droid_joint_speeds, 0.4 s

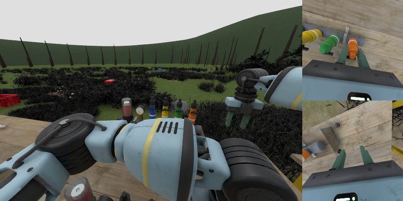R joints 144 44 -108 67 -74 97 -140, 602 -381 230, 0 -1 -100, -32 -95 1, 45. L joints 127 -10 -86 98 97 -91 98, 318 -138 139, 1 0 -100, -19 -98 0, 29. Torso joints 380. Base. Camera 217 0 500, 93 0 -37, 0 -100 0

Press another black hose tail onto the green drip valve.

[0.00, 0.01, 0.00, 0.02, 0.00, 0.00, 0.02, 0.55, 0.01, 0.00, 0.01, 0.00, 0.01, -0.01, 0.01, 0.65, 0.000, 0.000, 0.000, 0.000]
